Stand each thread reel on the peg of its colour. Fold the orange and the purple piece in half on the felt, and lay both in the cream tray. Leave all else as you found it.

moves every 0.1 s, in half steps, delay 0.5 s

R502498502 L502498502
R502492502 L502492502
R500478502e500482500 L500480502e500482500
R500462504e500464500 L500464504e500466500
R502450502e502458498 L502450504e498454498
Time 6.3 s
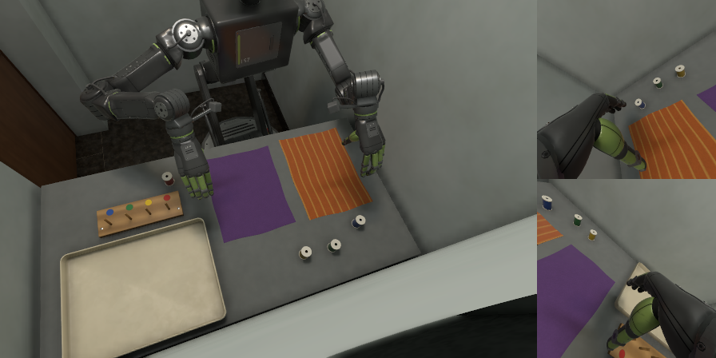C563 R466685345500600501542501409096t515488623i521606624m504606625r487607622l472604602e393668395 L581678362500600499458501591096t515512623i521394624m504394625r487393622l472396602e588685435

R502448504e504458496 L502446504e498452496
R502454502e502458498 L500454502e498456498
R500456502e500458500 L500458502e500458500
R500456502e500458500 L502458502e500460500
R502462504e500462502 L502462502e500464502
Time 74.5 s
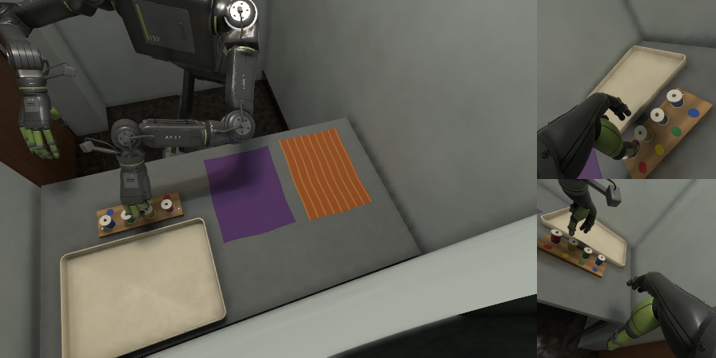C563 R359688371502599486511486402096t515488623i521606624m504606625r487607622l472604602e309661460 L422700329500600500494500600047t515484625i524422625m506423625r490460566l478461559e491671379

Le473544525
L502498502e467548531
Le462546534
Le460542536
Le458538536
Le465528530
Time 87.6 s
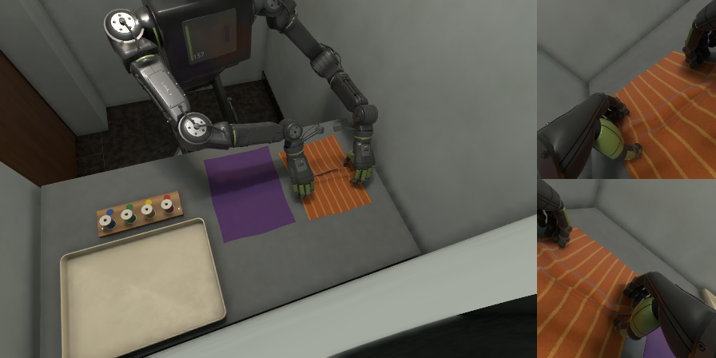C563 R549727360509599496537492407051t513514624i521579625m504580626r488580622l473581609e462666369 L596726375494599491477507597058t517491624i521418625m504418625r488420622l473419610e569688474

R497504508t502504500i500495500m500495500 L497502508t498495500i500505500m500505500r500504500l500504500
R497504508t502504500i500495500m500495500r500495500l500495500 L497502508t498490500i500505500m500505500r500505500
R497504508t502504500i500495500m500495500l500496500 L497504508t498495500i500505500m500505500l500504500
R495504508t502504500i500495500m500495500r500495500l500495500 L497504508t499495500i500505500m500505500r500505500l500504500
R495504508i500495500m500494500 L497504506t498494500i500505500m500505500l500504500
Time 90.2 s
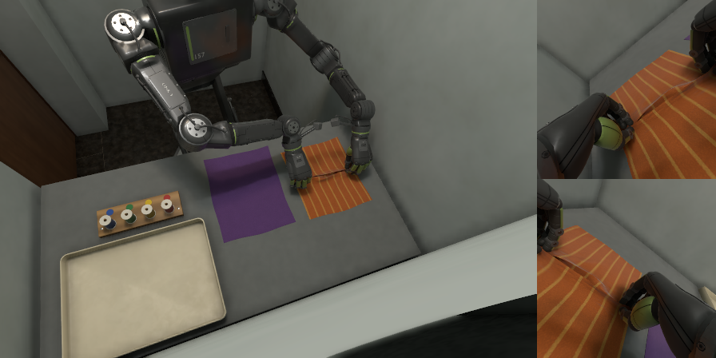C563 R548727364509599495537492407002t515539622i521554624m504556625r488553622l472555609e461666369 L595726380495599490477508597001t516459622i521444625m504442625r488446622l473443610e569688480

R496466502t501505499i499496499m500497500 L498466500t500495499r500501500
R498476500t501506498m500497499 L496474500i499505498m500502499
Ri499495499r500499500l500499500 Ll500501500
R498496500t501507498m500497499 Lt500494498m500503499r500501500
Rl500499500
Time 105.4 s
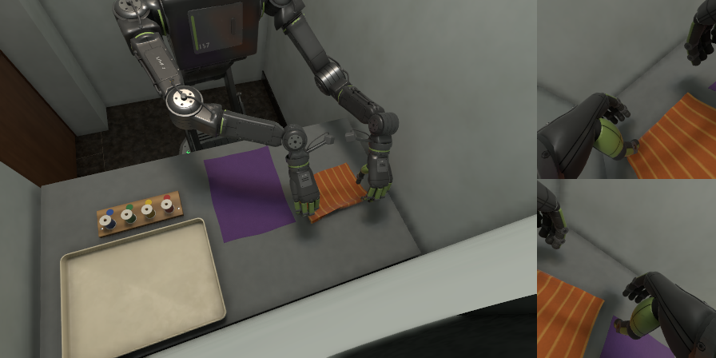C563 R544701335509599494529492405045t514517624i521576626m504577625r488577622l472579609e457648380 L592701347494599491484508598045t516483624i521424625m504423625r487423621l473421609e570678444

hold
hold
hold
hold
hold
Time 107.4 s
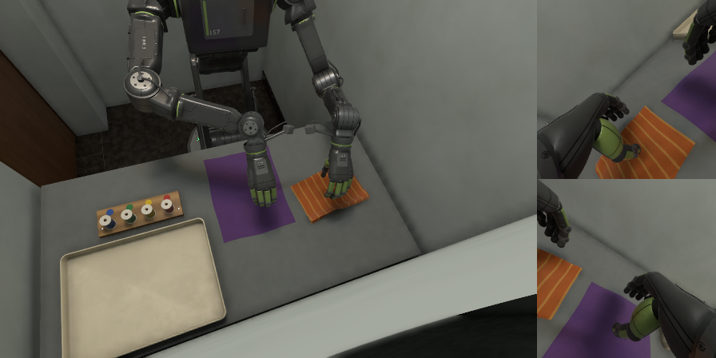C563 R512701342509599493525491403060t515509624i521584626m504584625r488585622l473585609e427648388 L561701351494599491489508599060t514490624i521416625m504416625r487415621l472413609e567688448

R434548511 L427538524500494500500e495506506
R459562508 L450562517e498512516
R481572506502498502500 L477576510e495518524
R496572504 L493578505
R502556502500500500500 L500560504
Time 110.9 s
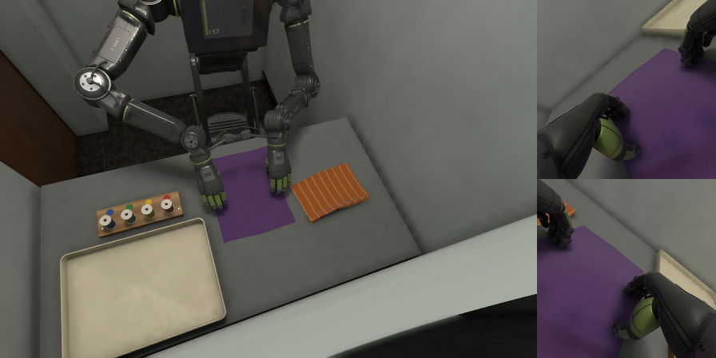C563 R475727348509599496537493407060t514509625i521584626m504584625r488585622l472587609e392658396 L521726363495599491477508597061t514491625i521416625m504416625r487415621l472413609e553701456

R507500471t500511500 L511500473t500490500
R506498479t499508501i500498500m500498500r500493500l500493500 L509500477t499490500
R506500485t499504500i501500500m500501500r500500499l500499500 L506500485t499491500
R503500490t498502500m500501500r500501500l500502500 L505500492t499490501
Rt499504500i500501500 L504500496t499491501
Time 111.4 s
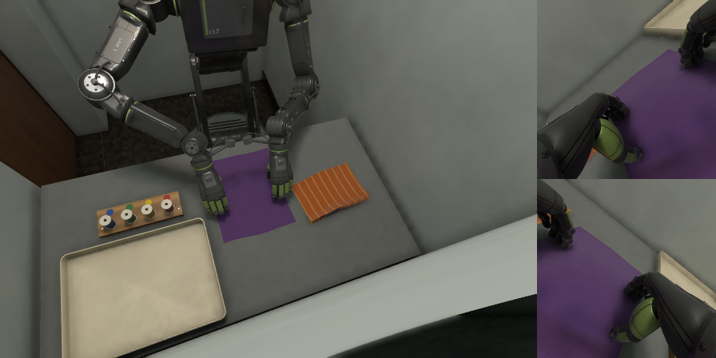C563 R477727343509600496537493407066t516503624i521584626m504584625r488585622l472587609e396658395 L523726357495600491477507597066t517497624i521416625m504416625r487415621l472413609e553699452

Rt498505500 Lt498492500
Rt498506500 Lt498492500
hold
Rt499508500i500497500m500497500r500497500l500497500 Lt498496500i500504500m500504500r500504500l500504500
R500500502t500505500i500498500m500499500r500494500l500494500 L502502502t499495500i500503501m500501500r500506500l500506500
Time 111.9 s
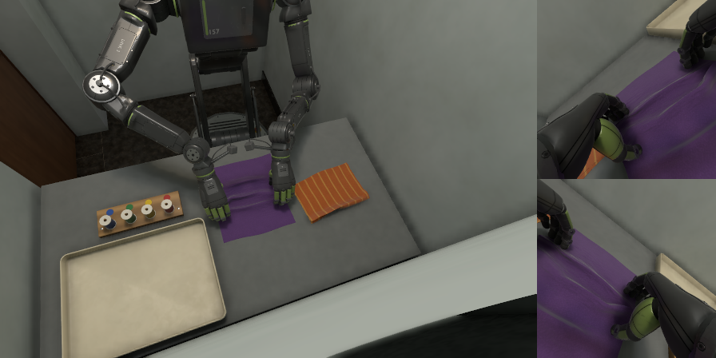C563 R479727337509599496537493407063t516506624i521584626m504584625r488583621l472585609e399657393 L524726352495599491477507597061t517492624i521416625m504416625r487415621l472413609e552697449

R498500504i500497500m500497500r500497500l500496500 L501502506t500491499i500505500m500502500r500506500l500506500e510498501
R497500506t500505500i500496500m500496500r500497500l500497500 L501502508t500487499i500505500m500502500r500504500e512496501
R499500508t499505500i500495500m500495500r500496500l500496500 L501504508i500505499m500503499r500503500l500502500
R499500508t499505500i500495500m500495500 L499504508t500488498i500505499m500505499r500504500l500504500
R497500508t500505500i500495500m500495500r500495500l500495500 L499502508t500489498i500505499m500505499r500505500l500505500
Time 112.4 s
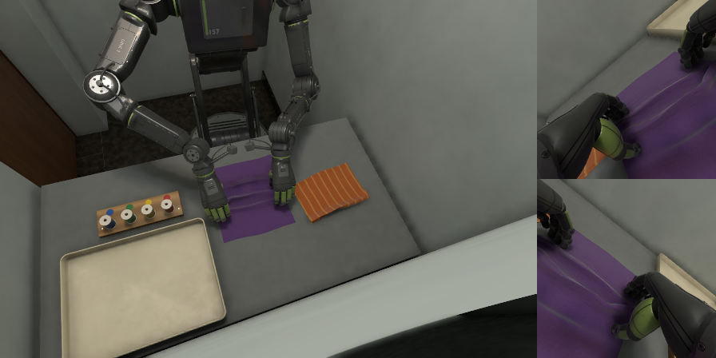C563 R479727337509599496536493407061t515508624i521584626m504584625r488584622l472586609e399658393 L524726352495599491477507597058t516489625i521416625m504416625r487416621l472414609e552697449

R497500508t500505500i500495500m500495500r500496500 L501502506i500505500m500505500
R497500508t500504500i500494500m500495500r500494500l500495500 L501502506t500493499i500504500m500504500r500504500l500504500
R499502508t500504500m500495500 L499500508t500494499i500504500m500503500r500503500l500503500
R499502508t500509500i500495500m500495500r500495500l500495500 L499500508t500494499i500503500m500503500r500503500l500503500
R499502508t500504500m500496500 L499500508t500494500i500503500m500503500r500503500l500503500
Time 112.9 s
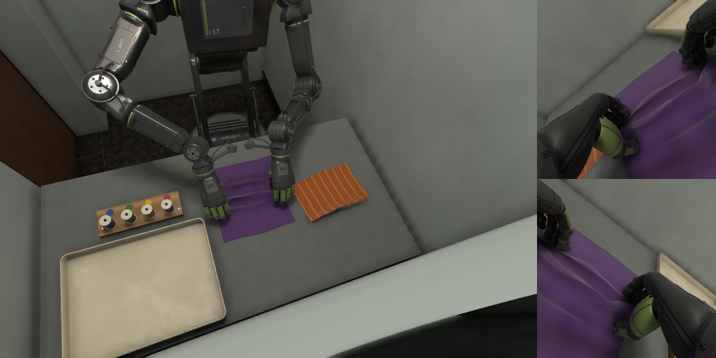C563 R478727338509599496536492407050t515513624i521577626m504578626r488577622l472578609e398658394 L524726353495599491477508597044t515481624i521424625m504421625r487423621l472421609e553697449

R499502508t500505500i500495500m500495500r500495500l500495500 L499500508t500496500i500503500m500504500r500503500l500503500
R499502508t500505500i500496500m500496500 L499500508t500496500i500503500m500504500r500503500l500503500
R499502508t500505500i500495500m500495500r500496500l500495500 L499502508t500496500i500503500m500505500r500504500l500504500
R499502508t500505500 L499502510t500496499i500503499
R499502508t500505500 L497502508t500496499i500503499m500505499r500503500l500503500
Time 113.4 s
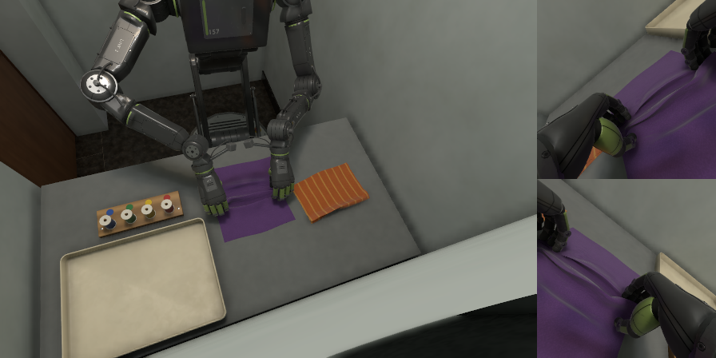C563 R478727340509599496536492407035t515520624i521570626m504570626r488570622l472572609e397658394 L523726355495599491477508597028t516471622i521431624m504427624r487429621l472427609e554698451

R499502506t501505500 L497502506i500503500r500503500l500503500
R500502504t501504499i500496499m500498499r500492500l500493500
Rt501508498i500494499m500496499l500492500 L500502504
Rt501509498i500493499m500496499r500493500 Lt500499500i500501500m500505500r500501500
R500502500t501507498i500497499 Lt500498500i500501500r500501500l501501500
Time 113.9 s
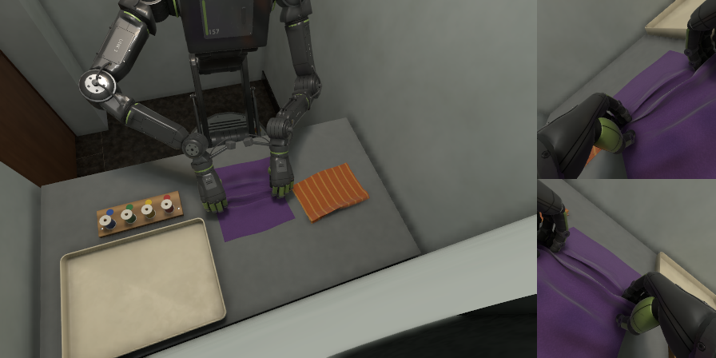C563 R477727342509599496536493407022t514526624i521563626m504563626r488564622l472565609e396658395 L523726356495599490477509597018t516465622i521435624m504429625r487435621l472433609e554699452

Rt501503499r500498500l501498500 Li500502500
Rr500498499 Lt500498500m500506499r500502500l500502500
Rt500499501i500501501 Li500502500
Rt500500501i500500501r500499500 Lt500498500m500506499r500502500l500502500
R502498502t500505499i500498500m500498500 L500502504i500502499m500506499
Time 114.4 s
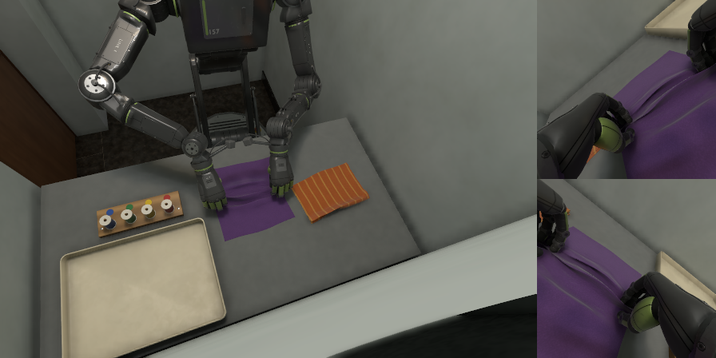C563 R477727343509599496537493407011t515532624i521557625m504559625r488556622l472557609e395658395 L523726357495599490477509597013t516463622i521438624m504431625r487438621l472436609e554699452

R500498502t501508498i500495499m500497500r500499500l500499500 L500500504t500498499i500502499m500506499r500502500l500502500
R500496502t501508498m500497500r500498500l500498500 Lt500498499
R502494502i500496499m500497500 L500498504m500505499
R502492502t500505499i500496499r500498500l500498500 L500496504
R502492502i500495498m500497499 L500494504
R500490502t500506498r500498500l500498500 L500490502i500501500
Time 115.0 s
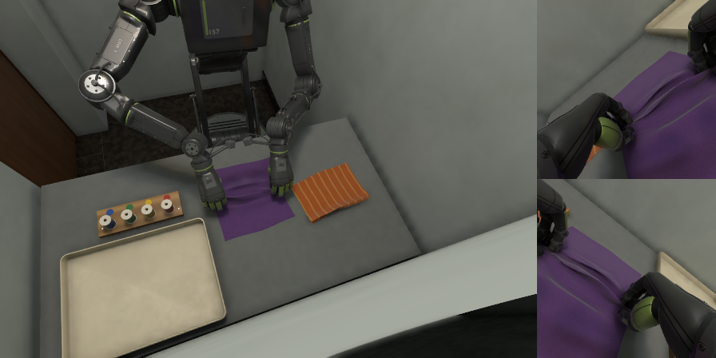C563 R477727343509599496536492407005t515536623i521555625m504557624r488553622l473555609e395658395 L523726357495599490477509597008t516460622i521441624m504434625r487441621l472439609e554699452

R500484502 L500484500t500499500m500501500
R500478502 L500476500r500501500l500501500
R502472502t500506498 L500472502i500501500
R502468502 L502468502t500499500i500501500m500501500r500501500
R500468502 L502468502t499505503i500499502m500503501r500504500l500505500
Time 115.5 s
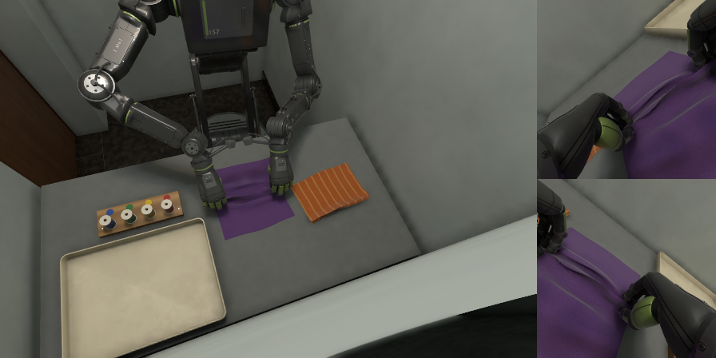C563 R477726342509599496536492407000t516539623i521554625m504555625r488551622l473553609e395658395 L523726357495599491477508597003t516459621i521442624m504439624r487442621l472440609e554699452

Li500500502r500505500
R500494502 L500494502t499503503i500501501m500504501r500505500l501505500
Lt499498501i500505500m500505500
Lt500496500i500505500m500505500r500502500
Lt500509500i500492500m500491500r500488500l500489500
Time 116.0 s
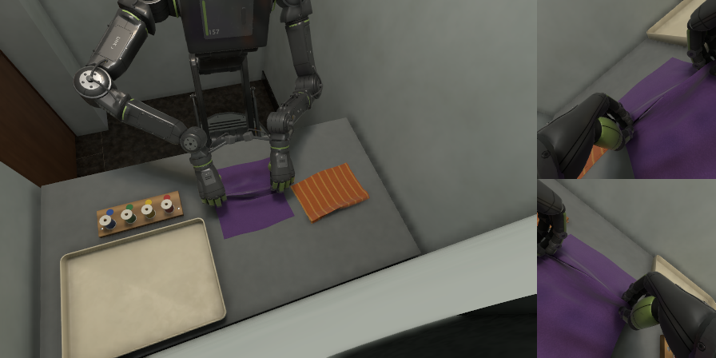C563 R477720342510599495536492407000t516539623i522554625m504555625r488549622l473551609e394655395 L523719357495599491477508597001t516458621i521443624m504440624r487443621l472441609e554698451

Lt500523500i500482500m500482500r500474501l498478500
R500500502 L502500502t500523500i500477500m500478500r500478500l499480501
R502508502 L502502502i500485500l500488500
R502514502 Lr500495499l501492499
R502518504 L500502502l501495499
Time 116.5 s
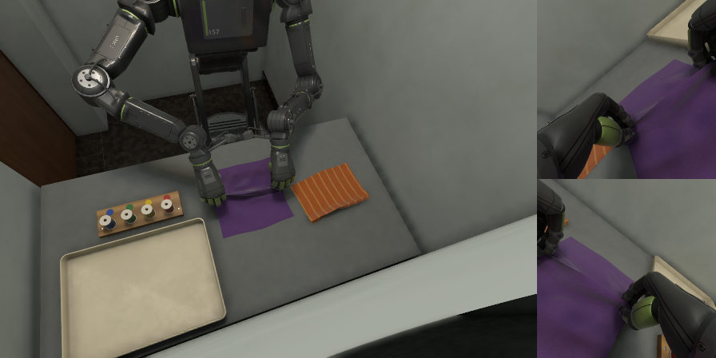C563 R477719342509599496536492407000t516539623i522554625m504555625r488549622l473551609e394654394 L523718357495599491477508597000t515460624i521446626m504447625r487448622l473446609e555697450

R500520504
R500518502 L500500502
R502514502 L502500502
L502502502
hold
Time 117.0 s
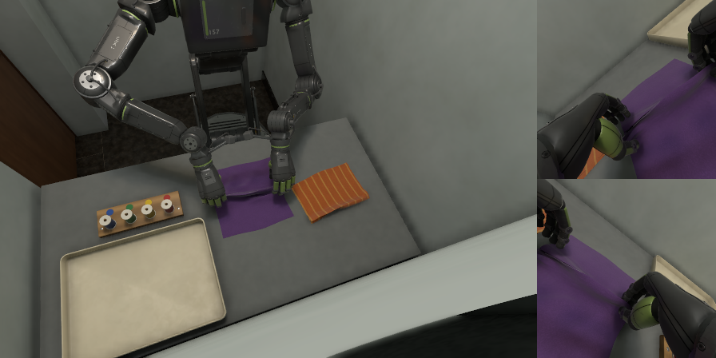C563 R477721342509599496536492407000t516539623i522554625m504555625r488549622l473551609e394655394 L523719357495599491477508597046t515484624i521423626m504423626r487423621l472422609e555697450

R500498502 L500500502
L498502502
L494508503
L494514503498500500500
L496520504
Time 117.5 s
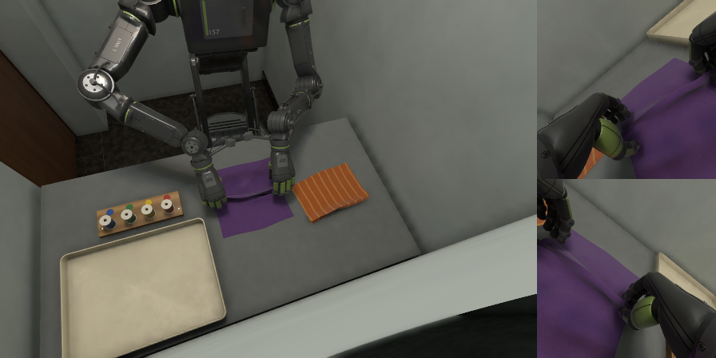C563 R477725343509599496536492407000t516539623i522554625m504555625r488549622l473551609e395657395 L523720357495599491477508597046t515484624i521423626m504423626r487422621l472420609e554697450

L500522504
L500512502
hold
L500498502
hold
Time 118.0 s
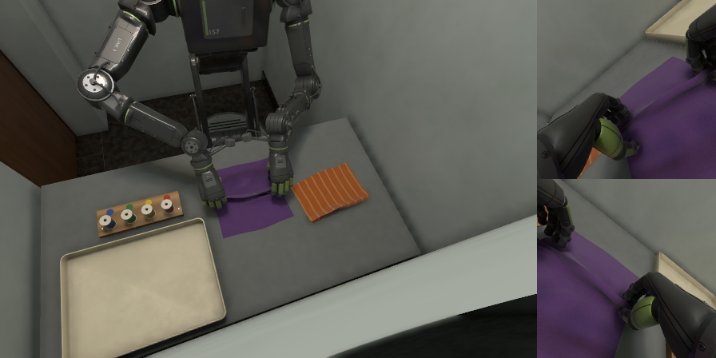C563 R477725343509599496536492407000t516539623i522554625m504555625r488549622l473551609e395657395 L522722357495599490477509597046t515484624i521423626m504423626r487422621l472420609e554698451

L502500502
L502504502
L502508502
L500506502
L500506502t500499500
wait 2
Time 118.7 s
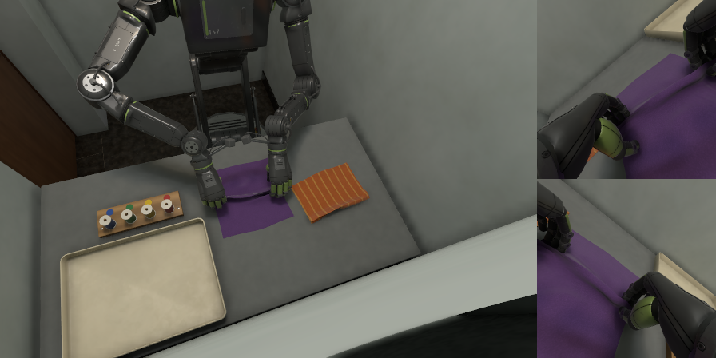C563 R477725343509599496536492407000t516539623i522554625m504555625r488549622l473551609e395657395 L522725357495599490477509597046t515484624i521423626m504423626r487422621l472420609e553699452

L502506498
L505506490
L508504485t501498500
L510504479t501495500
L508502479t501491500
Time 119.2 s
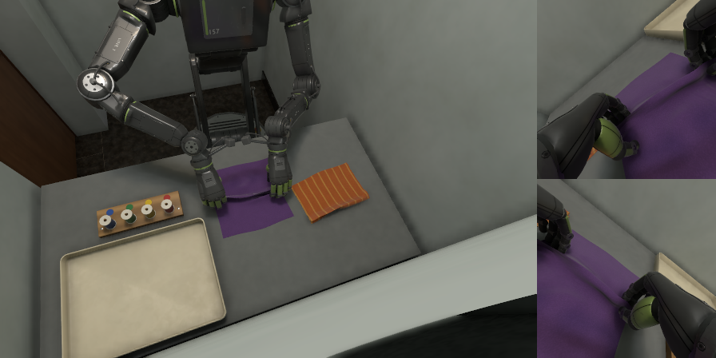C563 R477725343509599495536492407000t516539623i522554625m504555625r488549622l473551609e395657395 L522726357495599490477509597047t515484624i521423626m504423626r487422621l472420609e553699452

Lt500489500
L504502496t500488500
Lt500488500
Lt500488499
hold
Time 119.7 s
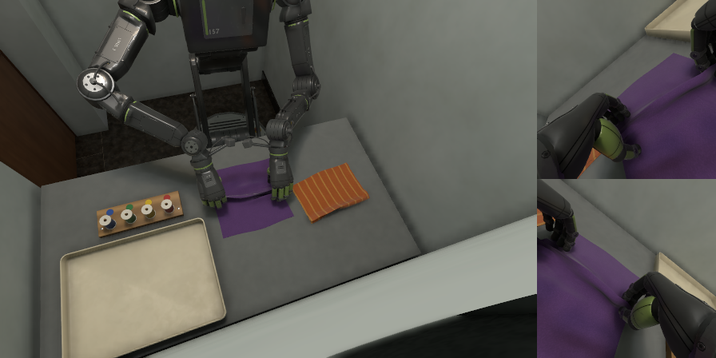C563 R477725343509599495536492407000t516539623i522554625m504555625r488549622l473551609e395657395 L523726354495599491477508597054t515492624i521423626m504423625r487422621l472420609e552698450

L502504502t500494499i500502500m500501500r500507500l500507500
L502504504t500493499i500505499m500503499r500508500l500508500
L499504506t499500500i500506500m500505500r500505500l500505500
L499504508t500499500i500501500m500501500r500502500l500502500
L499504508t500494500i500502500m500501500r500502500l500502500
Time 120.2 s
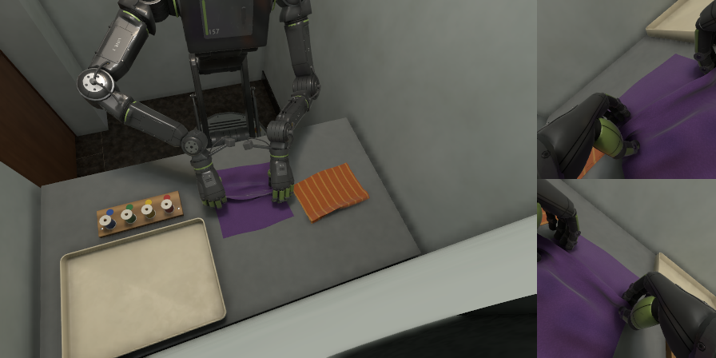C563 R477725343509599495536492407000t516539623i522554625m504555625r488549622l473551609e395657395 L523726353495599491477508597045t515483625i521423626m504423625r487422621l472420609e552697449

L499504510t500496500i500504500m500505500
L499506510t500496500i500505500m500505500r500504500l500504500
L499506510t500496500i500505500m500505500
L499506510i500505500m500505500r500505500l500505500
L499506510t500497500i500505500m500505500
